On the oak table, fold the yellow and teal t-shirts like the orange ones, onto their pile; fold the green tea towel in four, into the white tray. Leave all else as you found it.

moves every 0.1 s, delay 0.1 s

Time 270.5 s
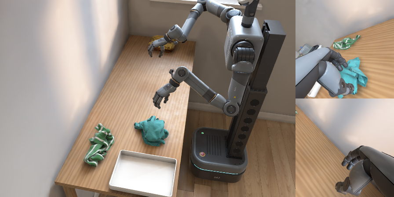C543 R520763654482598498402482491046t517516623i526578624m506578624r485579621e608696726 L528772535490599494581511557046t517484624i526422625m506422625r485422621e628767524

L507498470500488499500
L507498472500489499500
L505498482
L502499494500498499500
L500499500
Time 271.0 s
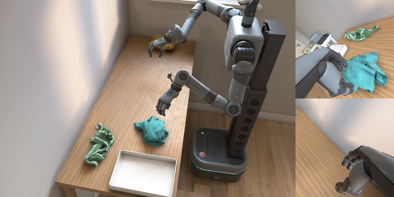C543 R520763654482598498402482491047t517515623i526578624m506578624r485579621e608697726 L531771523494600494571509570046t517484624i526422625m506422625r485422621e629767524

hold
L500501501500501500500
L500504500500506500500
L500506501501512499500
L500508501501514498500
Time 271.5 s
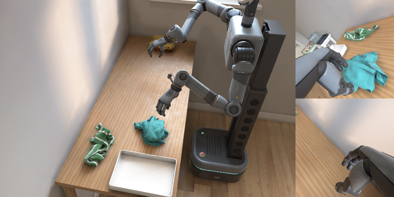C543 R520763654482598498402482491047t517515623i526578624m506578624r485579621e608697726 L531772523494600494575508566046t517484624i526422625m506422625r485422621e631767522

L500510501501514498500i500501500m500501500r500501500
L499511501501514498500e512495490
L499512502501515498500t500499500m500501500e511495490
L500512502502515499500e511496492
L500513501502514499500
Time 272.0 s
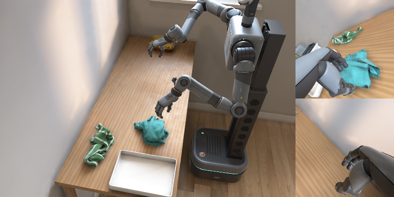C543 R520763654482598498402482491047t517515623i526578624m506578624r485579621e608697726 L530777524497600497590504543045t517484624i526423625m506423624r485422621e637764518

L499513501501514498500
L499515501501514498500
L499515501501514499500
L500515501501514499500
L500517501501514499500
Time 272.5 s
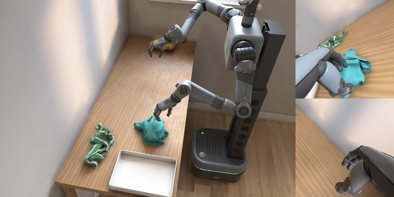C543 R520763654482598498402482491047t517515623i526578624m506578624r485579621e608697726 L530785525499600499598501518045t517484624i526423625m506423624r485422621e640762514

L500518501500514500500
L500519501500515500500
L500519502500514500500
L499512501500508500500
hold
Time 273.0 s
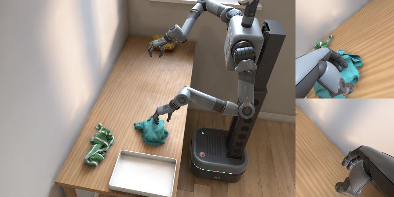C543 R520763654482598498402482491047t517515623i526578624m506578624r485579621e608697726 L530795525500600499600500492045t517484624i526423625m506423624r485422621e642759511

hold
hold
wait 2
L500501500
L500508500
L501515500
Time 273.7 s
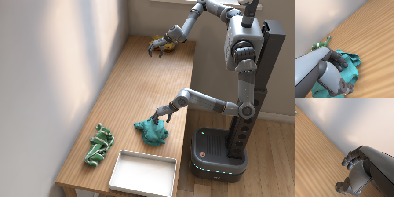C543 R520763654482598498402482491047t517515623i526578624m506578624r485579621e608697726 L530796525500600500600500491045t517484624i526423625m506423624r485423621e642759511

L501518500
L500517500
L500511500
L501504500
L501502500
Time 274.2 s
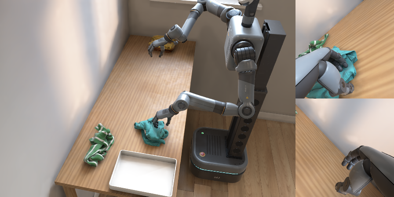C543 R520763654482598498402482491047t517515623i526578624m506578624r485579621e608696726 L530802525499600499600501491044t517484624i526423625m506423624r485423621e643761513

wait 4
Lm500499501
hold
Lt500497500i500502500m500502501r500502500
Lt500495500i500503500m500501500r501506500
Lt500498500i500502500m500502500r500502500
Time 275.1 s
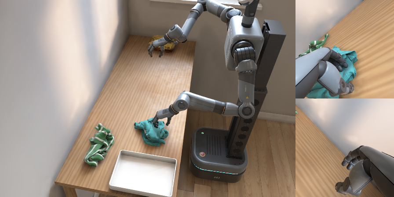C543 R520763654482598498402482491047t517515623i526578624m506578624r485579621e608697726 L530802525499600499600501491042t517482624i526424625m506424625r485423621e643761513

Lt500494499i500503499m500503499r501506500
Lt500499500i500502500m500503500r500502500
Lt500496500i500502500m500501500r500505500
Lt500500501m500501500r500502500
Lt500498500i500501500r500504500
Lt501489498i499507499m500504500r500505500
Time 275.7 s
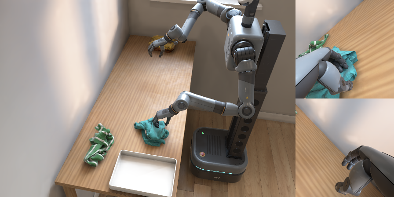C543 R520763654482598498402482491047t517515623i526578624m506578624r485579621e608697726 L530802526499600499600501491034t517477624i526427624m506427624r485428621e643761513

L501503499t500499499i500499500m500500501r500502500
Lt500491498i500504499m500502500r500503500
Lt501483495i499509498m500505499r500503500
Lt503472490i499516496m500508498
L501503500501500499500t503474489i499516495m500509497r500503500
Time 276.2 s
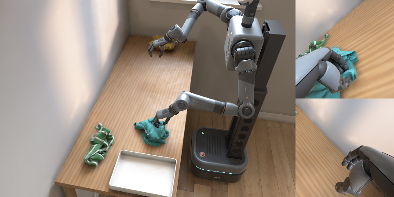C543 R520763654482598498402482491047t517515623i526578624m506578624r485579621e608697726 L530802525499600499600501491012t518462620i525436623m506432624r486432621e643761513

Lt502482492i499512496m500508498r500504500
Lt502487494i499511497r500505500
Lt502485493i499513496m500505499r500505500
Lm500506499r500505500
Lt503484492i499515495
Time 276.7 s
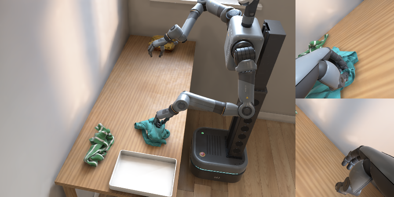C543 R520763654482598498402482491047t517515623i526578624m506578624r485579621e608697726 L530802526499600500600501491000t518454618i525439623m506438622r486436621e643761513

Lt503482491m500507498r500504500
Lt503481491i499516494
Li499517494m500507498r500503500
Lt503480490r500503500
Li498518493m500508497
Lt503479489i498519493m500508497r500503500
hold
Lm500508497
L502502499t504478488
Li498519492m500509497r500502499
L501503499
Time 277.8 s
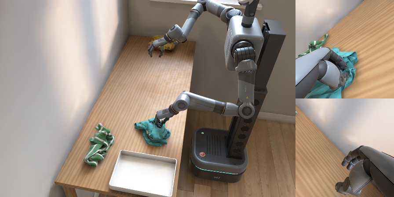C543 R520763654482598498402482491047t517515623i526578624m506578624r485579621e608697726 L530802526499600500600501491000t518454619i525439624m506440623r486442621e643761512

Li498520492
Lt503477488r500502500
hold
hold
Lt504476487m500509496r500502500
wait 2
Li498521491
hold
L500499500500500500500
L499488500500500501500
L499476501501500503500
L498467502501500504500
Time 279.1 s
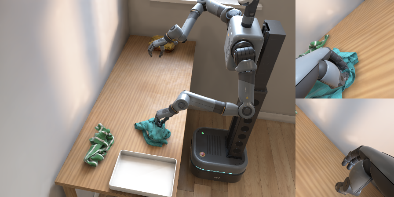C543 R520763654482598498402482491047t517515623i526578624m506578624r485579621e608697726 L529799526498600500600502491000t518454620i525439625m506441624r487445621e643760512

L497464503501500505500
L496465504501500506500
L495466505501501507500
L494466505501502508500
L493467506501502509500
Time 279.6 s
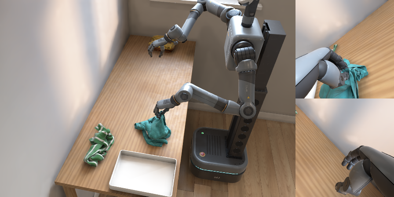C543 R520763654482598498402482491047t517515623i526578624m506578624r485579621e608697725 L527782527488599502599512491000t518454620i525439625m506441624r487445621e643759510

L492467507501502510500
L491467508502502509500
L490467509502502509500
L490467509501502509500
L490468510501502509500
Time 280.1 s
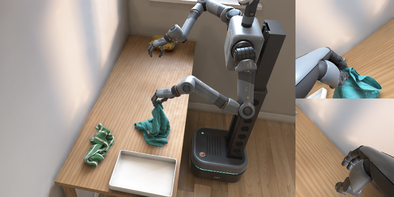C543 R520763654482598498402482491047t517515623i526578624m506578624r485579621e608697726 L522762532470595505594531487000t518453620i525439625m506441624r487445621e639759510

L490468510502502510500
L491467510502501510500
L491468509501501509500
L492468509501503509500
L492467509502504509500
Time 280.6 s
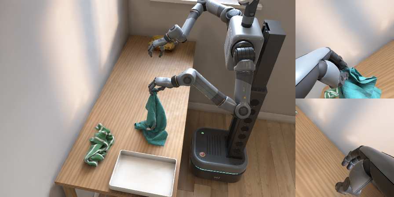C543 R520763654482598498402482491047t517515623i526578624m506578624r485579621e608697726 L516744537454588508587547485000t518453620i525439625m506441624r487445621e633759510

L493468509503504509500
L493468509503504509500
L493468509503504509500
L493467509503504509500t503477488
L493468510503505509500
